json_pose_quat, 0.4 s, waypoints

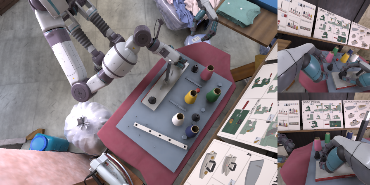R 766 70 888, 26 50 -82, 95 -28 13, 18, tips 22 38 153, 34 75 155, 9 77 154. L 764 214 940, 12 -74 -66, -99 -16 0, 38, tips 21 -29 153, 33 -87 155, 9 -87 154. Base. Camera 978 -394 1736, -28 20 -94, 74 67 -8
{"right": {"position": [0.766, 0.070, 0.888], "rotation": [0.125, -0.754, -0.586, -0.269], "gripper": 0.018, "thumb": [0.022, 0.038, 0.153], "index": [0.034, 0.075, 0.155], "middle": [0.009, 0.077, 0.154]}, "left": {"position": [0.764, 0.214, 0.940], "rotation": [0.267, 0.693, -0.593, 0.312], "gripper": 0.038, "thumb": [0.021, -0.029, 0.153], "index": [0.033, -0.087, 0.155], "middle": [0.009, -0.087, 0.154]}, "base": [0.000, 0.000, 0.000]}

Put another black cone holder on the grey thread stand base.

{"right": {"position": [0.766, 0.070, 0.857], "rotation": [0.125, -0.754, -0.585, -0.269], "gripper": 0.003, "thumb": [0.024, 0.050, 0.150], "index": [0.033, 0.069, 0.153], "middle": [0.008, 0.072, 0.152]}, "left": {"rotation": [0.265, 0.693, -0.592, 0.315]}}
